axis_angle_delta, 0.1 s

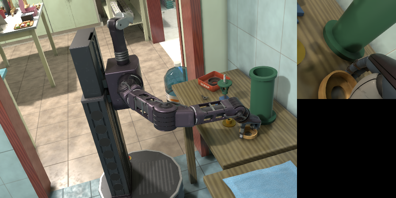R 543 -332 16, 0 0 -100, 86 51 0, 67, tips 13 -2 106, 20 77 106, 5 77 105, -8 34 51, -18 33 46. Base. Camera 205 -1309 856, -4 85 -53, 99 -4 -15

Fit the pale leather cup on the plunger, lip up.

position: 0.0 0.0 0.7; gripper: 5.1; thumb: 0.0 0.8 0.2; index: -0.1 -0.5 0.1; middle: 0.0 -0.4 0.0; ring: 0.0 0.0 -0.2; little: 0.0 0.1 -0.2
base: 0.0 0.0 0.0
